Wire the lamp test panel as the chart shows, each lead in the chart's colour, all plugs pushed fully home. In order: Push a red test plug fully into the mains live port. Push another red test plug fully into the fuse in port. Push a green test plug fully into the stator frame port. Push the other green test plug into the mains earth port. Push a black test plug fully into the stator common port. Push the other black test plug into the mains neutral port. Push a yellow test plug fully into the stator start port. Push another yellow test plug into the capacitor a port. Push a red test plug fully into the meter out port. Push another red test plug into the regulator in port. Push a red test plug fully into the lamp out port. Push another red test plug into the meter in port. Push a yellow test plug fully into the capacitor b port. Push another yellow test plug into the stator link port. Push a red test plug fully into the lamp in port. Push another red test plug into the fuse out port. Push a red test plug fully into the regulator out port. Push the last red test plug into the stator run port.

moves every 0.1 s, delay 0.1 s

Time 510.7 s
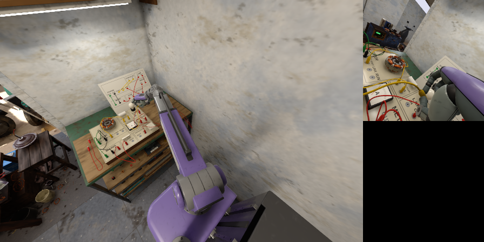C549 R418653421470595496409473531000t518539604i520559604m507533570r492529564l483531556e472613394 E458550

R450501475472509502500i501490494
R449503472472509501500
R450507468472509500500
R457517461472509499500
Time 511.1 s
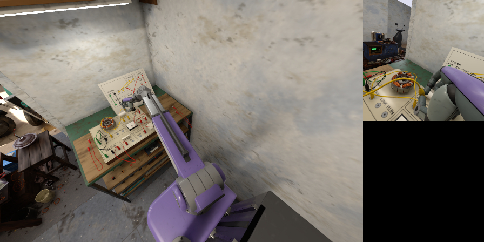C549 R400653411467588467414485548000t521539604i519558603m507533570r492529564l483531556e454614395 E458550

R468527456473509498500
R486536459478508497500
R499540466483506497500t500514490i502491495
R505535480490504498500
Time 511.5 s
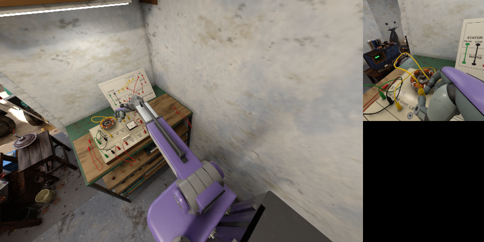C549 R386665392463571440421510561000t521539604i519558603m507533570r492529564l483531556e443625388 E458550

R504526492495502499500
R502514499
hold
R501500500
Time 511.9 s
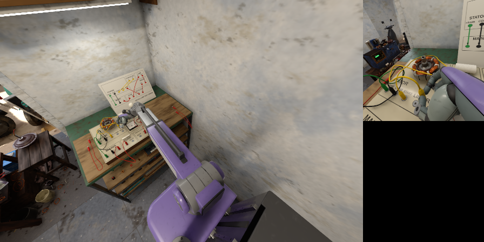C549 R387674389462567436423515562000t520539604i519559603m507533570r492529564l483531556e444635385 E458550

hold
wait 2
R502499500
hold
R502498500
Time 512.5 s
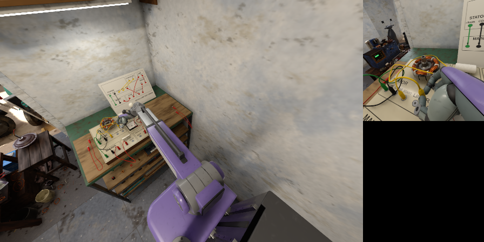C549 R387674389463568436423515562000t520539604i519559603m507533570r492529564l483531556e444635385 E458550

hold
hold
Rt500514489
hold
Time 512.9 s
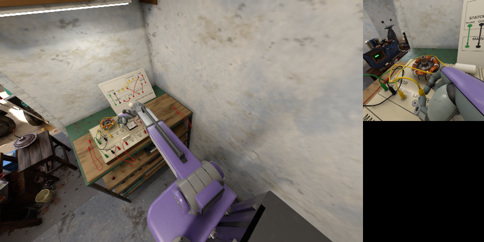C549 R387674389463568436423515562000t520539604i519559603m507533570r492529564l483531556e444635385 E458550

R498501497
R493503491
R489505487500500501500
R488507485
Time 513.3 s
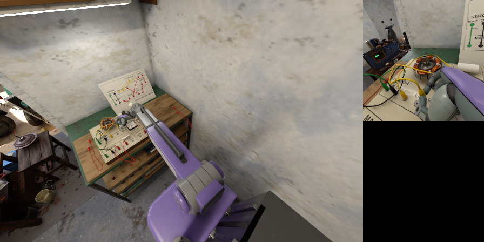C549 R385675387463567436423515562000t519539604i519559603m507533570r492529564l483531556e443635384 E458550

R490509487501500501500
R493510491
R496509495
R498507498
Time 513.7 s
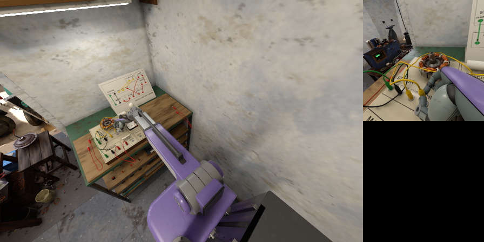C549 R382679383462568437423514562000t519539604i519559603m507533570r492529564l483531556e439639379 E458550

R500504499
R501503499
hold
R501501500
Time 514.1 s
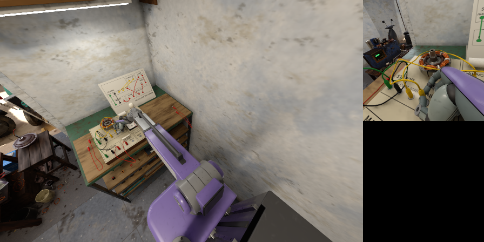C549 R381681382462568437423514562000t519539604i519559603m507533570r492529564l483531556e439641379 E458550

R501501500
R501501500
hold
R501500500
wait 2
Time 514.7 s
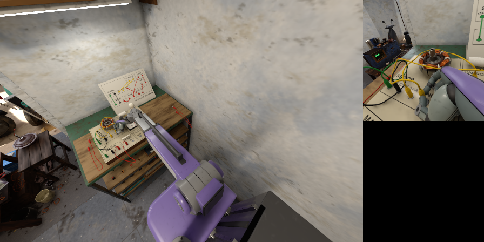C549 R381682382462568437423514562000t519539604i519559603m507533570r492529564l483531556e439642379 E458550

R501500500
hold
R501501500
hold
Rt499514489i501491496
R501501500
hold
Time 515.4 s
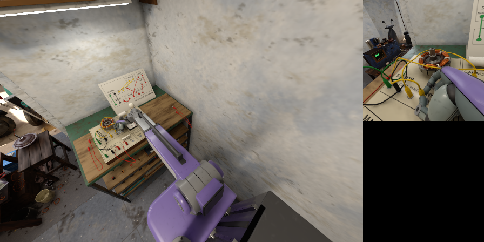C549 R381682382462568437423514562000t519539604i519559603m507533570r492529564l483531556e439642379 E458550

hold
hold
Rt501515488i502488494
Rt502516487i503488493
R501502499
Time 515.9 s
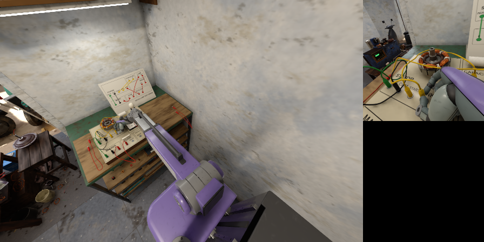C549 R381682382462568437423514562000t518540604i519559604m507533570r492529564l483531556e439642379 E458550

hold
Rt501516487
R500502500
hold
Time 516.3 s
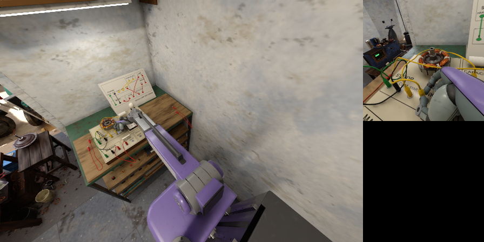C549 R381683382462568437423514562000t518540604i519559604m507533570r492529564l483531556e439642379 E458550

hold
R501501499
hold
hold
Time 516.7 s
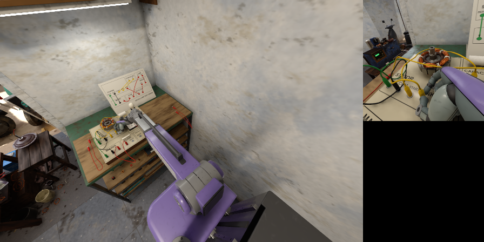C549 R381683382462568437423514562000t518540604i519559604m507533570r492529564l483531556e439643379 E458550

R501501500
hold
hold
hold
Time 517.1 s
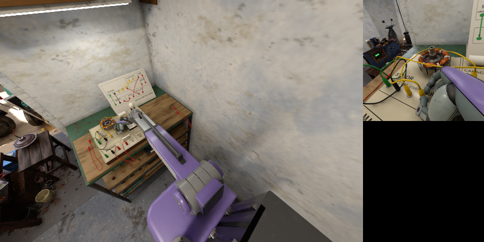C549 R381683382462568437423514562000t518540604i519559604m507533570r492529564l483531556e439643379 E458550

R500502500
hold
hold
R501502499
hold
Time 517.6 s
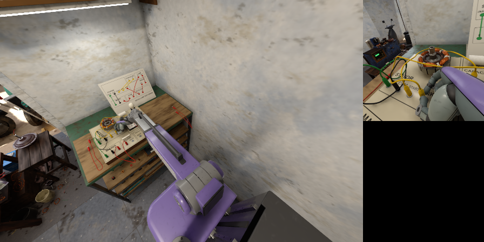C549 R381684382462568437423514562000t518540604i519559604m507533570r492529564l483531556e439643379 E458550

hold
R500503500
hold
hold
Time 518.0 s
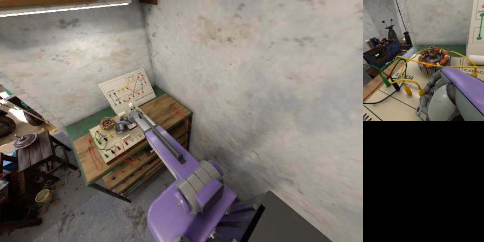C549 R381684382462568437423514562000t518540604i519559604m507533570r492529564l483531556e439643379 E458550

hold
R500503499502500498500
R500503499504500497500
R500503499505500496500
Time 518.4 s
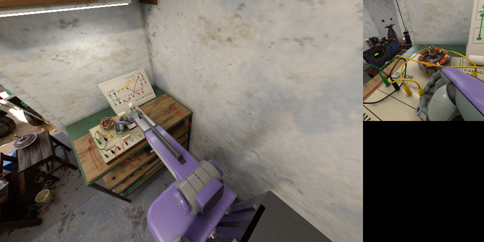C549 R381684382462569438423514562000t518540603i519559603m507533570r492529564l483531556e438643379 E458550

R501503500505500495500
R500504500505500495500
R500504499504500497500
R500504499502500498500
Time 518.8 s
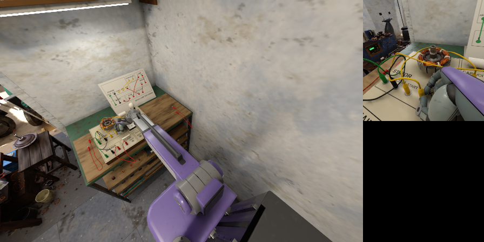C549 R381685383467575443424514563000t518539603i519558603m507533570r492529564l483531556e437640377 E458550

hold
hold
hold
hold
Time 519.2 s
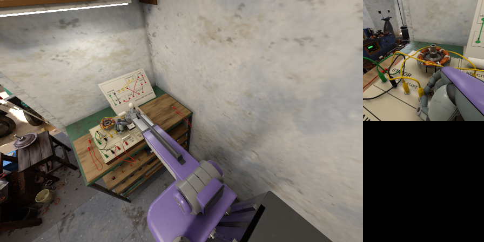C549 R381685383467576444424514563000t517540603i519558603m507533570r492529564l483531556e437640376 E458550

R499501499
R499500499t501512491i502491496
Rt500504497i500497499
Rt500499500i499500500r500500499
Ri499501500r500500501
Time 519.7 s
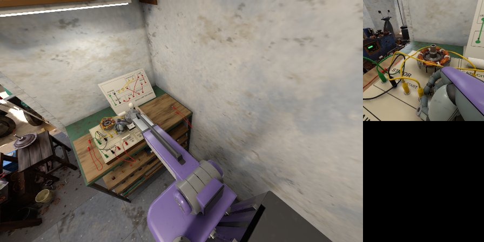C549 R381685383468576444424514563000t517539603i519558603m507533570r492529564l483531556e437640376 E458550

Rt501499500i500502500r499500500
R500499499t501499501r499500500
Rt500497501i499504501r500500499
Rt499494501i499506501m500500504r500500503l500500503
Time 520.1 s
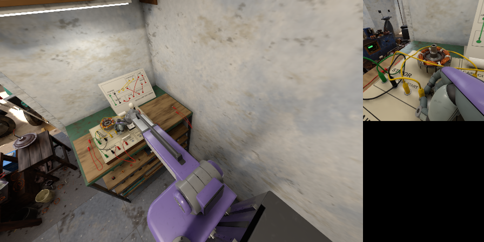C549 R381685382468576444424514563000t517538603i519560603m507533570r492529565l483531556e437640376 E458550

Rt499492501i499504501m500501505l500500505
Rt501495501i500501501m500502511r499501510l500501510
Rt501499500m500501506l500500506
Rm499500507r499501506
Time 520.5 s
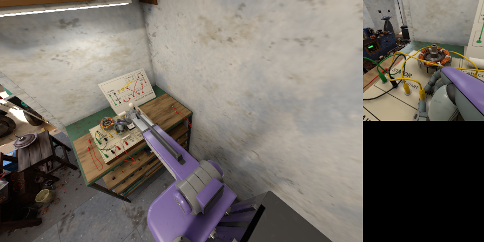C549 R381685382468576444424514563004t517530605i518565605m507534578r492529572l483531564e436640376 E458550

Rm499501506r500501503l500500504
Rr500501503l500502506
Rr500501502l500501502
Rm500501502l500501502
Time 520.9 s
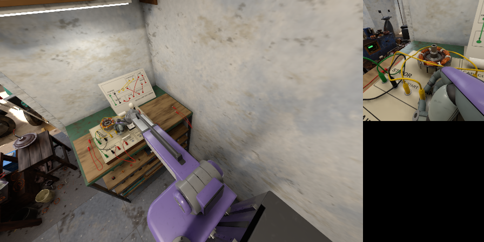C549 R381685382468576444424514563003t518531604i518564605m506534584r491531578l482532569e436640376 E458550

R501496499500500503500m500501502l500501502
R500492499499500509500m500502502
R500488499498499513500
R500487500498499514500l500500501
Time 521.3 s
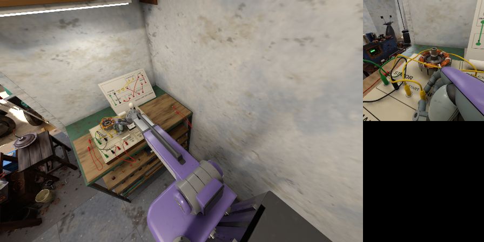C549 R381683382462573443423509563004t518531604i518564605m506536586r491531578l482532570e438641376 E458550

R500489500498500512500
hold
hold
hold
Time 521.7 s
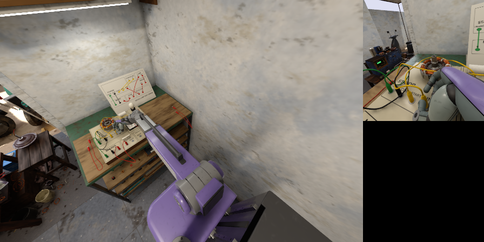C549 R380680382454567442422500563004t518531604i518564605m506537587r491531578l482532570e442643376 E458550

Rt500503500i500497500
Rt500505500i500495499
hold
Ri501495499
Rt500502500i501495499
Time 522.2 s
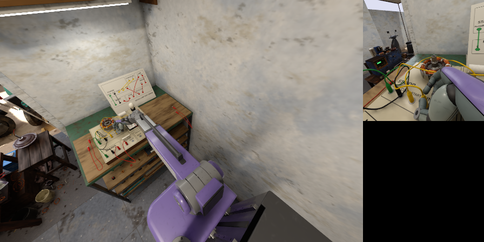C549 R380680382454567442422500563000t518536604i519560604m506537587r491531578l482532570e442643376 E458550

Rt500499500
Rt500501498i500497498
Rt501509494i502492495m500498496r500499496l501500497
Rt502516490i503487491l502499496
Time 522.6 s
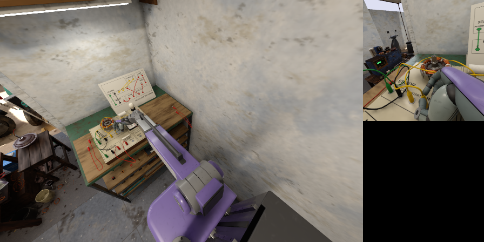C549 R380680382454567442422500563000t518535604i519556603m506537587r491531578l482532570e442643376 E458550

Rt502517489i503486489m500498496r500499496
Rt502519488i503483487m500498496r500499496l502499496
Rt502519487m500498496r500499496l501499496
Ri504484488m500499496r500499496l501499496
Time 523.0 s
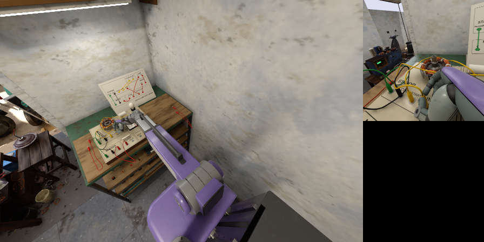C549 R380680382454567442422500563000t519536605i519556603m506534582r491530574l483531566e442643376 E458550

Rm501499496r500499496l501499496
Rt501520485m501499496r500499496l501500497
Rm500499496r500499496
Rm500499496r500499496l500501498
R500500499
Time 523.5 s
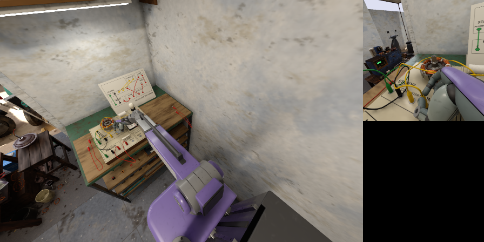C549 R380680382454567442422500563000t520536606i519555603m507532576r492529569l484530560e442643376 E458550

Rm500500497r500500496l500501498
hold
hold
R500501499m500500498r500500497
R500503499
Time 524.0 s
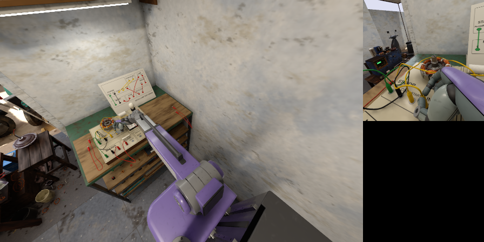C549 R380680382454567442422500563000t520536606i519555603m507532572r492528565l483531557e441643376 E458550

hold
R500504499
R500505499
R500505499t499520485i503486491r500501498
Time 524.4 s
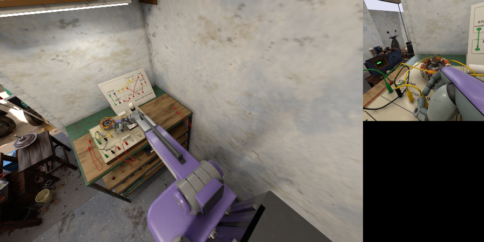C549 R380680382453567442422500563000t521536606i520554602m507532570r492528564l483531556e441643376 E458550

R500506499i503485490
R500506499
R500507499
R500507499
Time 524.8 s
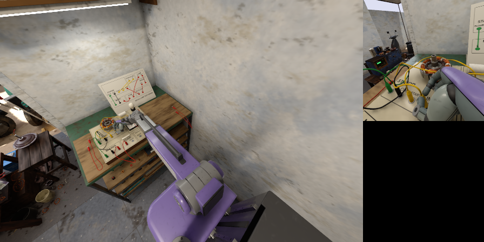C549 R379680382453567442422500563000t522536606i520554601m507532570r492529564l483531556e441644377 E458550

R500508499
R500510499
R500510499
R500510499
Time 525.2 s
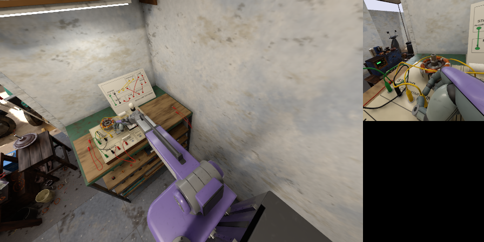C549 R379681382453567442422500563000t523536605i520555602m507532570r492529564l483531556e441644377 E458550

hold
hold
hold
R500503498
R500500498
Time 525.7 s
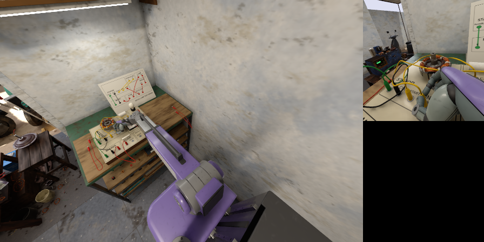C549 R380682382453567442422500563000t523536605i520555602m507532570r492529564l483531556e441645377 E458550

R500498498
R500497498t498515490i502488492r500500499
R500497499t500506497i501496497
Rt501500500i500500499r499500500l499500500
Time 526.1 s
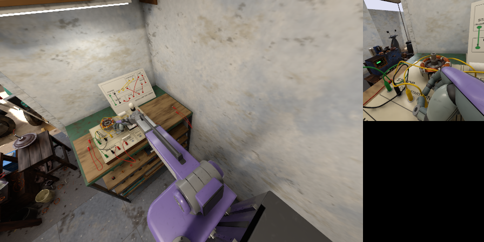C549 R380682382454567442422500563000t522536605i520555603m507532570r492529564l483531556e441645376 E458550

R501498499t502499500i500501500r499500500l500500499
Rt501498500r500500499l501500500
Ri500501500r501500500l501500500
Rt500496500i499503500
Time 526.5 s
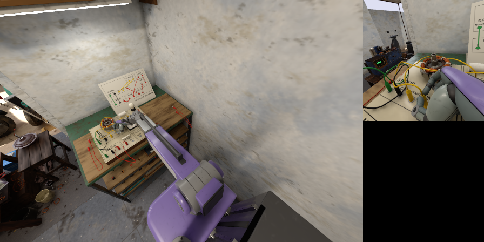C549 R380681382454567442422500563000t523535605i520556603m507532570r492529564l483531555e441644376 E458550

Rt498494499i498509502m500501505r500500503l500500502
Rt497496499m500502509r499500503l500500508
Rt496499499i499505502m500501507r499501509l499500511
Rt497500500m499500507r499501506l500500506
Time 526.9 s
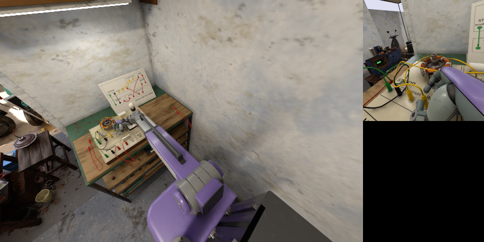C549 R380681382454567442422500563003t521530604i518564604m507533575r492529566l483531558e441644376 E458550

R502498502i500501501m499501506l500500506
R504496504t499499500i500501500r500501503l500500504
R508491508m500501503r500501503l500500504
R512487513m500501503r500501503l500501502
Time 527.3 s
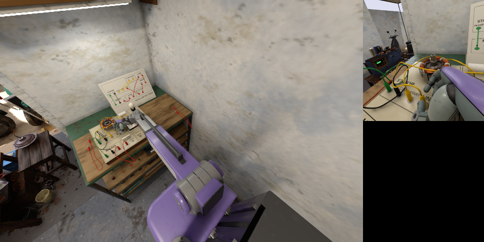C549 R381680383454567442422500563005t518529604i518566605m506534583r492530575l482531567e442644377 E458550

R518485518m500501503r500501503l500501502
R522486520l500501502
R517490514m500502501l500501502
Rm500502501
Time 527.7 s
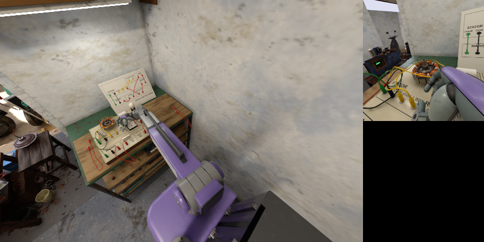C549 R387675390453567442422500563006t518529604i518566605m506535586r492531578l482532570e447640382 E458550

Rm500501501
hold
hold
R504491502502500501500
R508481505505501502500
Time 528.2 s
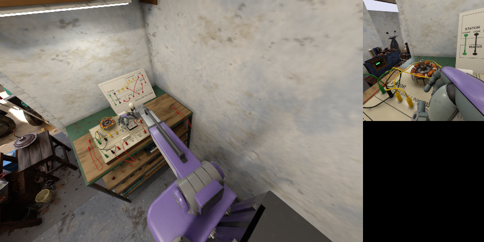C549 R388675390454567442422500563007t518529604i518566605m506536587r492531578l482532570e448639383 E458550

R521474514511502503500
R534473523518503504500
R545473532525503503500
R549475535528503502500
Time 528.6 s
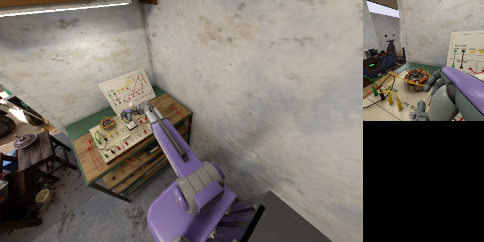C549 R398665398449575457424485563007t518529604i518566605m506536587r492531578l482532570e456632383 E458550

R550479536530502499500
R550483536531500497500
R548487535531499495500
R547491535530498493500
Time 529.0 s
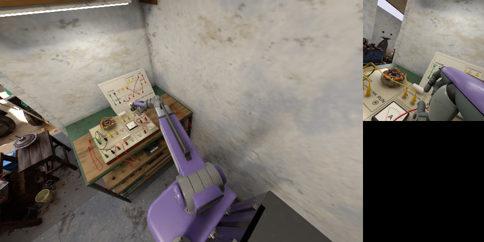C549 R417657414450586492424462553007t518529604i518566605m506536587r492531578l482532570e473624383 E458550

R546494534529497491500
R546496534528496489500
R547499534528495488500
R548503535527495487500
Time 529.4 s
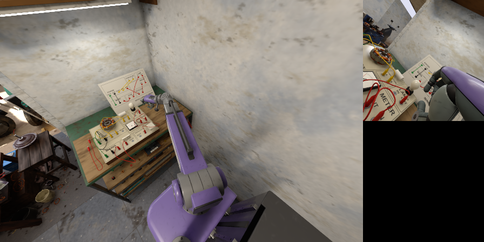C549 R437655429461589525417454532007t518529604i518566605m506536587r492531578l482532570e486622386 E458550

R549509536526494485500
R550514537525492483500
R551522537524491483500
R551529537522490483500
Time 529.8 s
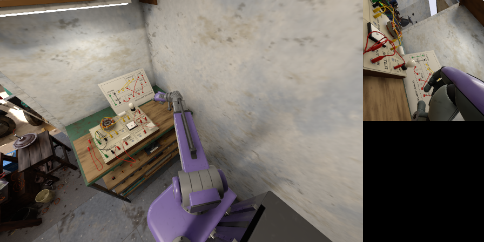C549 R457659444475581553406466508007t518529604i518566605m506536587r492531578l482532570e498624393 E458550

R550536536518490483500
R548540535515489484500
R542541531510490488500
R535539526507492491500
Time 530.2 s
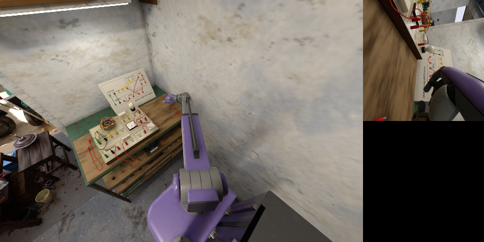C549 R477674459482571568402487487007t518529604i518566605m506536587r492531578l482532570e512634405 E458550

R524532517503495494500
R512525508501497496500
R504513502
hold
